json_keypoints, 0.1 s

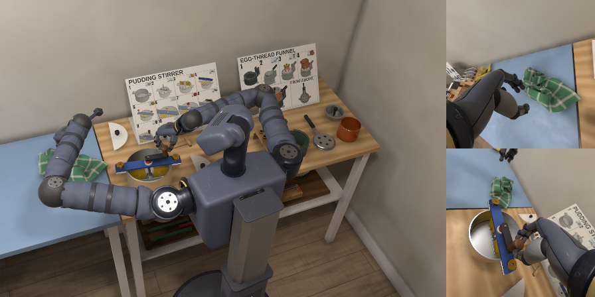R 451 77 174, 2 4 -100, 80 59 4, 21, tips 15 29 124, 24 66 126, 6 65 124, -10 43 57, -22 42 52. L 570 413 202, 0 0 -100, -87 -50 0, 35, tips 15 -22 124, 24 -72 125, 6 -72 125, -10 -40 66, -21 -40 59. Base. Camera -761 517 1520, 60 -35 -72, -45 -89 6
{"right": {"points": [448.7, 72.2, 294.1, 434.7, 64.8, 173.4, 467.7, 89.2, 175.1], "thumb": [14.7, 29.3, 124.2], "index": [24.3, 65.7, 125.6], "middle": [6.5, 65.0, 124.2], "ring": [-9.8, 42.9, 56.5], "little": [-21.9, 41.6, 51.5]}, "left": {"points": [570.1, 412.9, 321.7, 546.1, 398.9, 201.8, 593.6, 426.3, 201.6], "thumb": [14.8, -22.0, 124.1], "index": [24.1, -71.7, 125.5], "middle": [6.3, -71.9, 125.1], "ring": [-10.0, -39.9, 66.1], "little": [-21.2, -39.5, 59.4]}, "base": [0.0, 0.0, 0.000]}

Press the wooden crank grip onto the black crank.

{"right": {"points": [448.1, 71.9, 285.4, 440.0, 68.8, 165.0, 461.0, 84.4, 166.1], "thumb": [18.2, 53.8, 115.7], "index": [21.4, 51.2, 121.1], "middle": [5.5, 56.0, 121.3], "ring": [-10.0, 42.4, 56.1], "little": [-21.1, 41.2, 50.9]}, "left": {"points": [570.0, 412.9, 321.7, 545.9, 398.9, 201.8, 593.5, 426.3, 201.6], "thumb": [14.9, -21.9, 124.1], "index": [24.1, -71.8, 125.4], "middle": [6.3, -72.0, 125.1], "ring": [-10.1, -39.8, 66.1], "little": [-20.9, -39.6, 59.4]}}
